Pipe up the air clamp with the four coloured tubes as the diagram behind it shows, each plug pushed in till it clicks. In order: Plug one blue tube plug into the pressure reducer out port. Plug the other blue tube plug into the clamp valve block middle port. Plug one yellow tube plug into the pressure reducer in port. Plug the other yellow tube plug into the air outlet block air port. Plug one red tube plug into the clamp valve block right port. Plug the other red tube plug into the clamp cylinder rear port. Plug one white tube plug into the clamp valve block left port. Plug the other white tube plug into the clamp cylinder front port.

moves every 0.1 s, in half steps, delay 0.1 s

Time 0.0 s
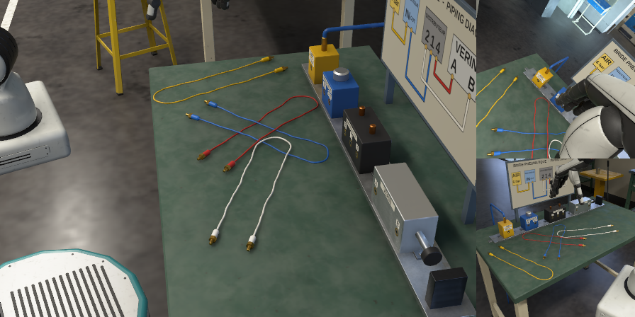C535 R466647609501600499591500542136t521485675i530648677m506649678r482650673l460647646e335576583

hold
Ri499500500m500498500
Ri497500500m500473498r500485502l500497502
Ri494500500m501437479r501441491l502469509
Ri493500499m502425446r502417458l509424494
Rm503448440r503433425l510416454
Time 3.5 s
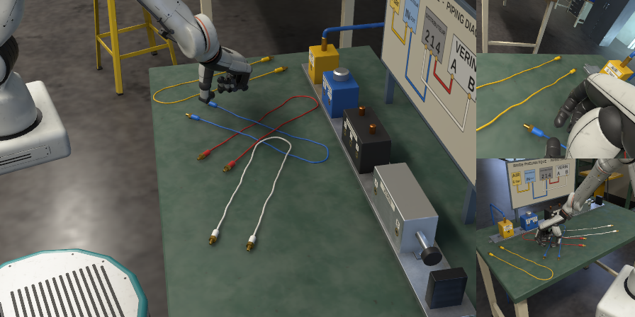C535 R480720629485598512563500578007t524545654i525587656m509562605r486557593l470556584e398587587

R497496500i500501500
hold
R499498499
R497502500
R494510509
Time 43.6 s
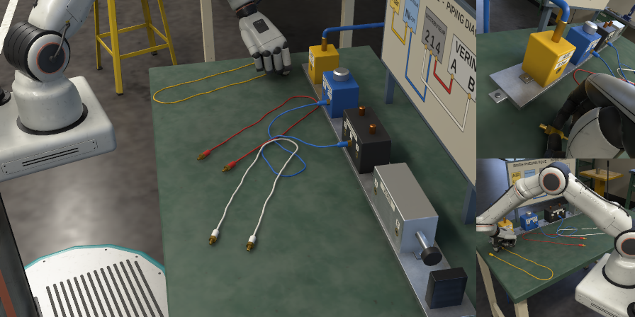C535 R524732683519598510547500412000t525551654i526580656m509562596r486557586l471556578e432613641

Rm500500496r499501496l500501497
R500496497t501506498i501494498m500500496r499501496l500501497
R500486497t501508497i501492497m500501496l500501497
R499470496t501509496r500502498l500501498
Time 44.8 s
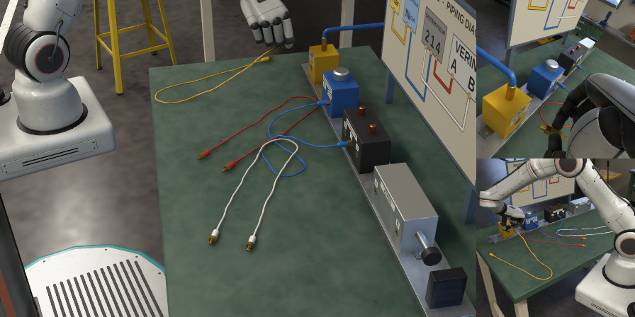C535 R527702658525597501533492406000t524552654i527579657m509564589r485561580l469559572e425597627

R508526387487522493500
R508542390487520493500
R511558395487520496500
R518568408489520500500
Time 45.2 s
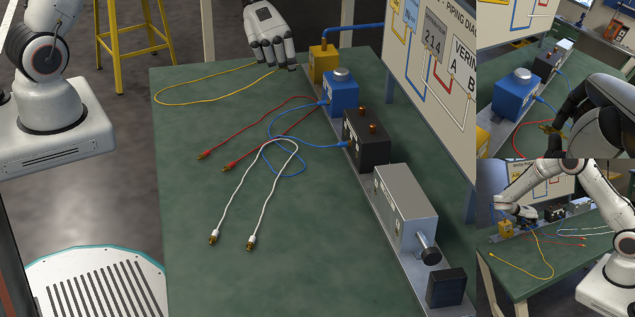C535 R530711635528595490518484403000t524552654i527579657m509564589r485561580l469560572e430598623

R541562442490514504500
R556546474494510509500
R552526493496506507500
R537510500
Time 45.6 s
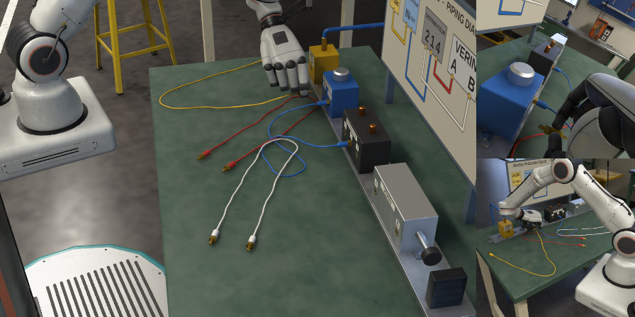C535 R540721626522596483511480403000t524552654i527579657m509564589r485561580l469559572e442610625

R517500503
hold
hold
hold
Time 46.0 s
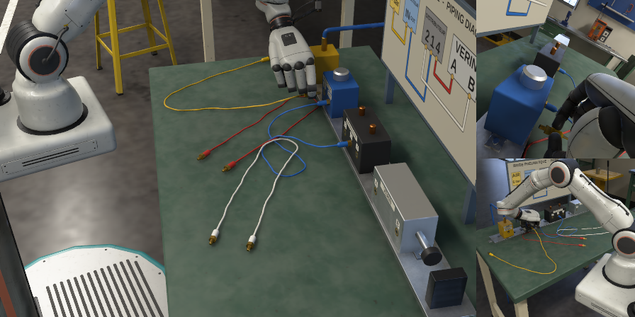C535 R542721627522596483511480403000t524552654i527579657m509564589r485561580l469559572e443612625

hold
hold
hold
R500498500
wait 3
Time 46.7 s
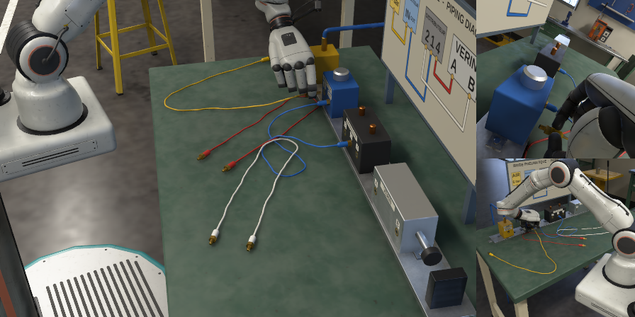C535 R542721627522596483511480403000t524552654i527579657m509564589r485561580l469559572e443612625

R500498500500502500500
R504496499500508500500
R508496500500508500500
R508498500
R508498500500502500500
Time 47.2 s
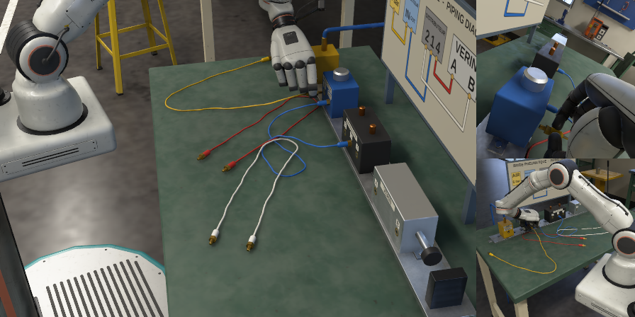C535 R543721627522596482507480402000t524552654i527579657m509564589r485561580l469559572e445615626

R511498500
R511500500t503509496
hold
R506496500
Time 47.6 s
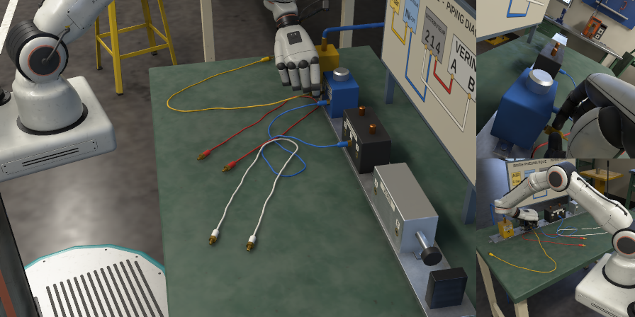C535 R545721627521596481506480402000t524553654i527579657m509564589r485561580l469559572e446617626

hold
hold
hold
Rt502511496i501489494
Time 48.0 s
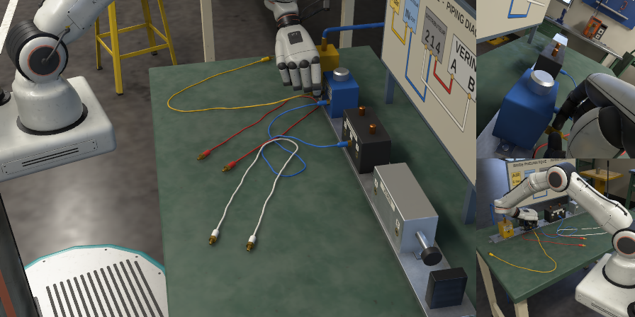C535 R546721628522596481506480402000t525553654i526579657m509564589r485561580l469559572e446617626

Rt503514494i502486492
R503498500
R506498500t503515493i503485492
R508496500500502500500
R511496500
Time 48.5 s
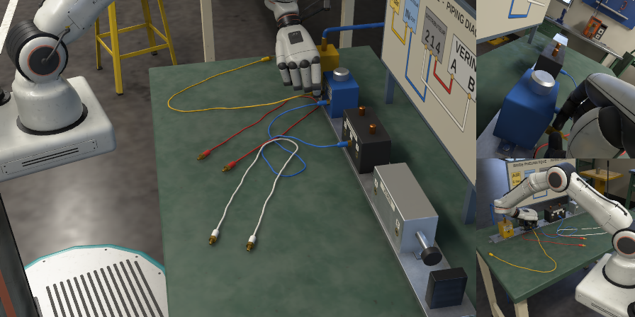C535 R546721628521596481505480402000t524553654i526579657m509564589r485561580l469559572e447618626

R516498501
R517498503501500499500
R517498503
R516498501
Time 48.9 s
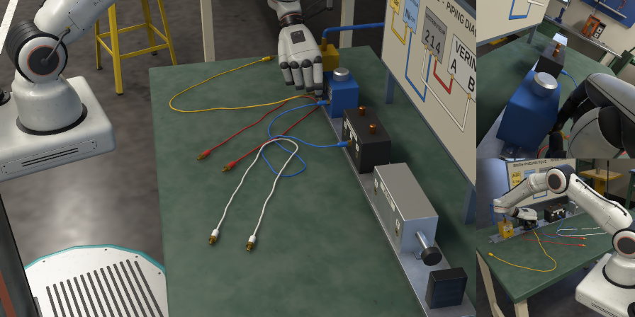C535 R548721628522596481504480402000t523554654i526579657m509564589r485561580l469559572e448620626

R513498501
hold
hold
R506498500500498503500
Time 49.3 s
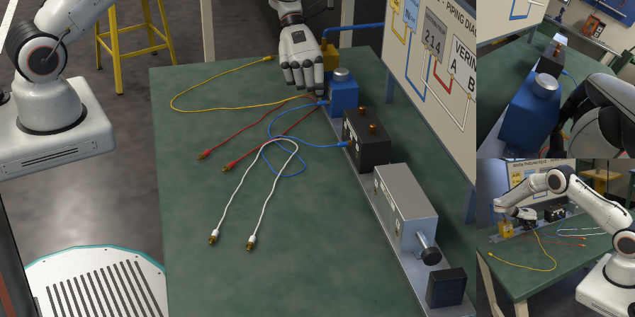C535 R548721628522596482504480402000t522554654i526579657m509564589r485561580l469559572e448620626

R500498500500496503500
R497500500
R493500499499496501500
hold
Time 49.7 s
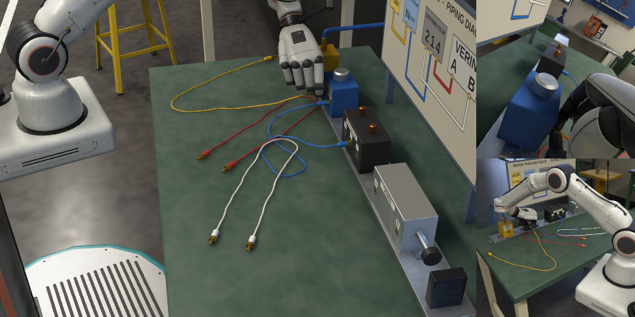C535 R547721628521596482506480402000t524554654i526579657m509564589r485561580l469559572e447618626

R494500500t502514493
hold
hold
hold
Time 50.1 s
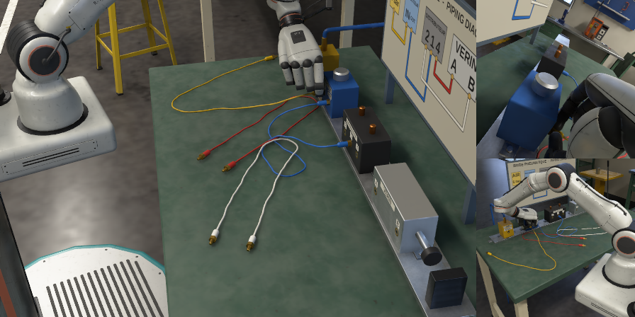C535 R547721628521596482507480402000t524554654i526579657m509564589r485561580l469559572e447618626

hold
hold
hold
hold
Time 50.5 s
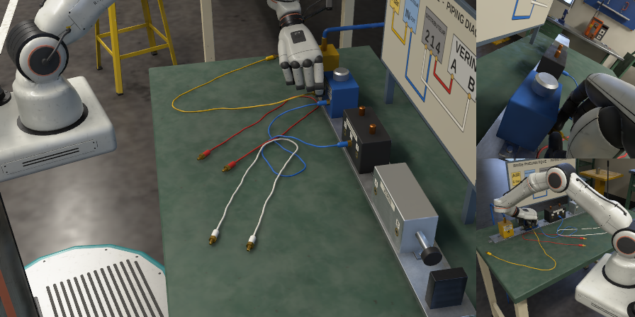C535 R547721628521596482507480402000t524554654i526579657m509564589r485561580l469559572e447618626

hold
hold
hold
hold
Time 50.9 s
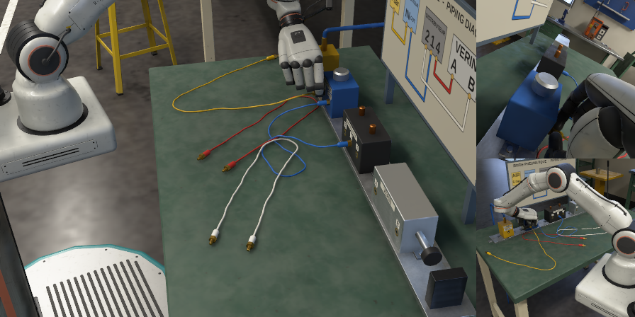C535 R547721628521596482507480402000t524554654i526579657m509564589r485561580l469559572e447618626

hold
hold
hold
hold
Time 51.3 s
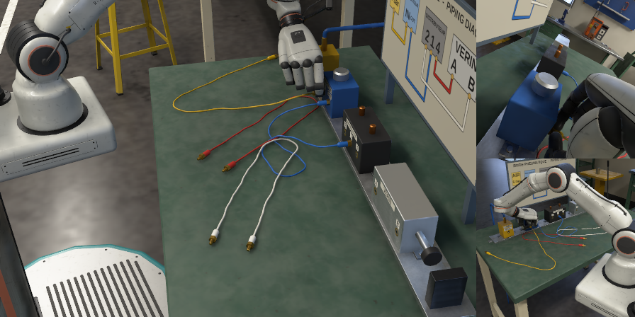C535 R547721628521596482507480402000t524554654i526579657m509564589r485561580l469559572e447618626

hold
hold
hold
hold
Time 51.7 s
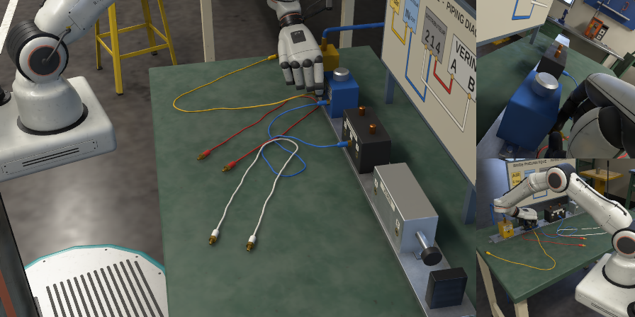C535 R547721628521596482507480402000t524554654i526579657m509564589r485561580l469559572e447618626

hold
hold
hold
hold
